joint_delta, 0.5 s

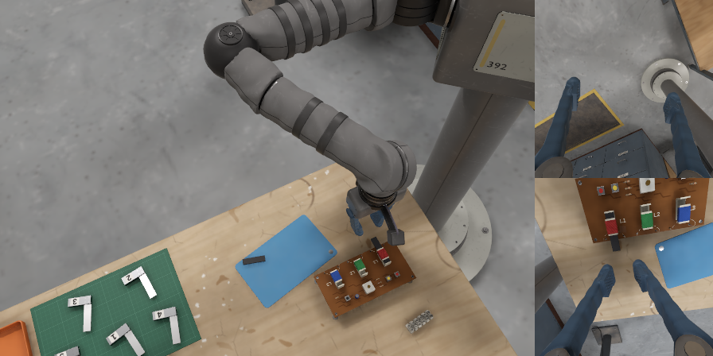R joints 96 54 -101 126 -121 100 -1, 414 -216 946, 0 -1 -100, 67 -75 0, 28. L joints 107 -10 77 108 26 123 36, 351 531 1147, 0 0 -100, 0 -100 0, 124. Camera 816 -235 1925, -41 -19 -89, -30 95 -7

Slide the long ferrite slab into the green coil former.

R481488495493485485515496
